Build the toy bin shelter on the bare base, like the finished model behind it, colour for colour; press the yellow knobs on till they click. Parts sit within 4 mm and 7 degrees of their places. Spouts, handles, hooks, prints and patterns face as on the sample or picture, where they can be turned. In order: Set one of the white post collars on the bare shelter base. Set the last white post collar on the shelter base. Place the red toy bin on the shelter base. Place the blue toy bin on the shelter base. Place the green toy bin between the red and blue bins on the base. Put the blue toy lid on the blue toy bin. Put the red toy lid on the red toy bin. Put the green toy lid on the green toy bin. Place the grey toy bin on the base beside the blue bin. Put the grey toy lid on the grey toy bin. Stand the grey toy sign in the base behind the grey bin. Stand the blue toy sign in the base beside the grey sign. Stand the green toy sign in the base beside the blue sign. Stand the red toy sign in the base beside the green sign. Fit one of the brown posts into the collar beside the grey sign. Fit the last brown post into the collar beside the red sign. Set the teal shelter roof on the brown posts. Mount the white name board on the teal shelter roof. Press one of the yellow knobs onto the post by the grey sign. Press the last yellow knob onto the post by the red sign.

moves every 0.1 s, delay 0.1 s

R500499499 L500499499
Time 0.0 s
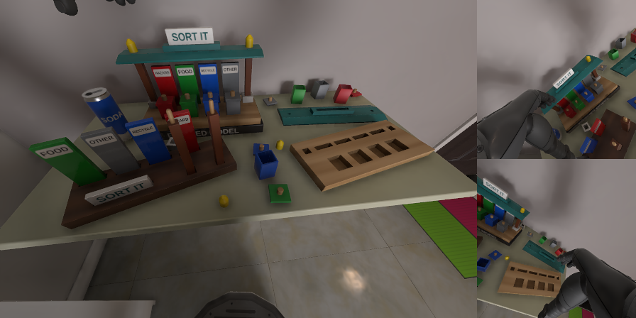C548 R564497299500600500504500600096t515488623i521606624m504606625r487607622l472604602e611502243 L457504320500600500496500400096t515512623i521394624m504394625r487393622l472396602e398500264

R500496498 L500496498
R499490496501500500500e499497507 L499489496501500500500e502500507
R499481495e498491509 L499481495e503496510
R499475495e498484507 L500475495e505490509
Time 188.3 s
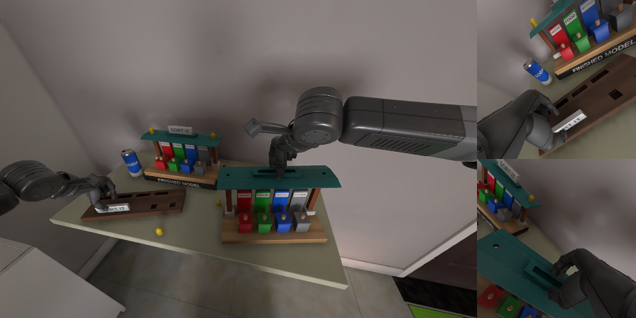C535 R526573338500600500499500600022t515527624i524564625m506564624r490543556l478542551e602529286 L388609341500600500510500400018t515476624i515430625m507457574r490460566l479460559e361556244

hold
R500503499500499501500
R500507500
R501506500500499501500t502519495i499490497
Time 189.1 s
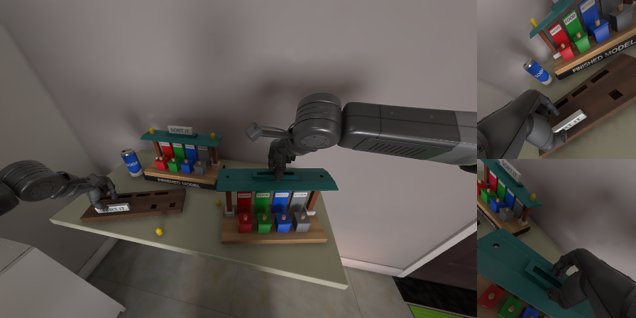C535 R526575338498600500498500600022t515527624i523564625m506564625r490543556l478542551e602530286 L388609341500600500510500400018t515476624i515430625m507457574r490460566l479460559e361556244

Rt502515496i499492498
hold
hold
R501499499500501499500t501515496
R500500499500501498500
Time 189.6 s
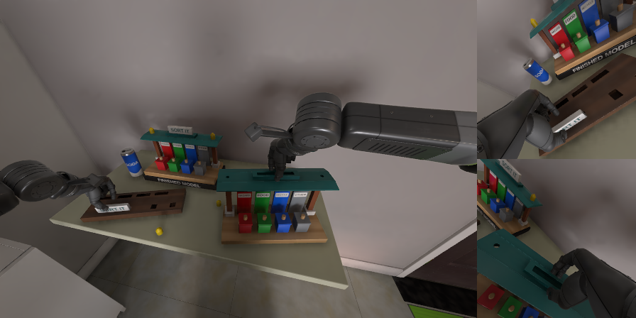C535 R526575338498600500498500600022t515527624i523564625m507564625r490543556l478542551e602530286 L388609341500600500510500400018t515476624i515430625m507457574r490460566l479460559e361556244

R500501499
R501502499
R502503499
R502504499t501514497m499494498
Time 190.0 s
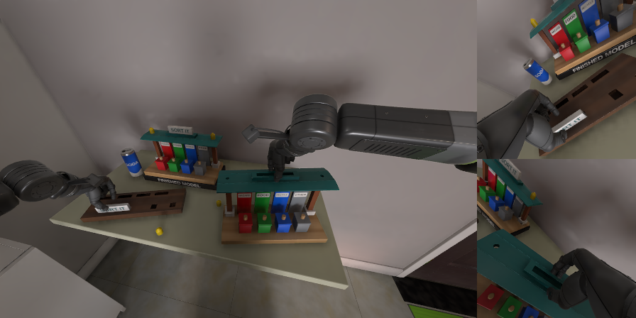C535 R526577338500600500499500600022t515527624i523564625m507564625r490543556l478542551e602530287 L388609341500600500510500400018t515476624i515430625m507457574r490460566l479460559e362556244

R501504499
R501503499
R501503499i499493498
R502503499t501513497m500495498
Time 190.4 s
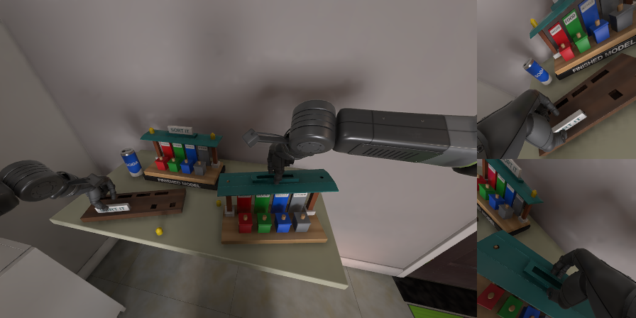C535 R526579338500600500499500600022t515526625i523564625m506564625r490543556l478542551e602531287 L388609341500600500510500400018t515476624i515430625m507457574r490460566l479460559e362556244

R502504499t501512497
R502504499t501511497i499494498
R501504499
R501503498
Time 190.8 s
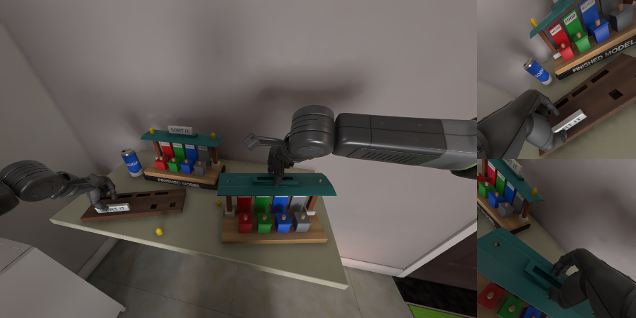C535 R526581338500600500499500600022t515526625i523564625m506564625r490543556l478542551e602532287 L388609341500600500510500400018t515476624i515430625m507457574r490460566l479460559e361556244

R501503498t501513497i500493498
R501502499t501515496m500494498
Ri499492498
hold
